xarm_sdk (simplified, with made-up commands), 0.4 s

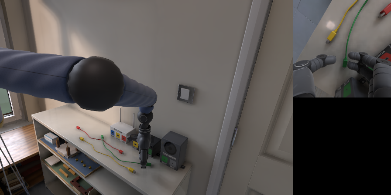R 641 -600 31, -3 -6 -100, 72 69 -6, 30, tips 0 -27 159, 15 25 160, -15 26 160. Camera 112 -1080 652, 69 64 -34, 69 -72 6
arm.set_servo_cartesian([641.1, -600.0, 30.5, -176.6, 1.2, 133.8])
arm.set_gripper_position(167)
arm.move_thumb(0.0, -27.0, 158.6)
arm.move_index(15.2, 25.2, 159.9)
arm.move_middle(-15.2, 25.5, 160.2)

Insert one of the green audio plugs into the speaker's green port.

arm.set_servo_cartesian([641.6, -598.6, 29.6, -176.6, 1.2, 133.8])
arm.move_thumb(0.0, -26.9, 158.6)
arm.move_index(15.2, 25.3, 160.0)
arm.move_middle(-15.2, 26.0, 160.5)
